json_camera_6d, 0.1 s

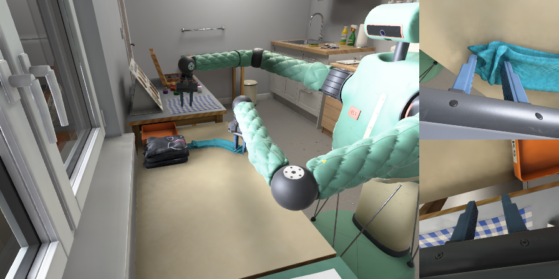R -126 -192 1371, -4 90 43, -97 6 -23, 36. L 143 40 1168, 1 89 46, -74 -31 60, 36. Base. Camera 577, -4 -89 -45
{"right": {"position": [-0.126, -0.192, 1.371], "rotation": [0.236, 0.425, -0.874, -0.971, 0.061, -0.232], "gripper": 0.036}, "left": {"position": [0.143, 0.040, 1.168], "rotation": [-0.676, 0.349, -0.649, -0.737, -0.307, 0.603], "gripper": 0.036}, "base": [0.000, 0.000, 0.000]}

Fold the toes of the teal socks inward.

{"right": {"position": [-0.126, -0.193, 1.371], "rotation": [0.236, 0.425, -0.874, -0.971, 0.062, -0.232], "gripper": 0.036}, "left": {"position": [0.140, 0.042, 1.172], "rotation": [-0.676, 0.352, -0.648, -0.737, -0.308, 0.601], "gripper": 0.026}, "base": [0.000, 0.000, 0.000]}
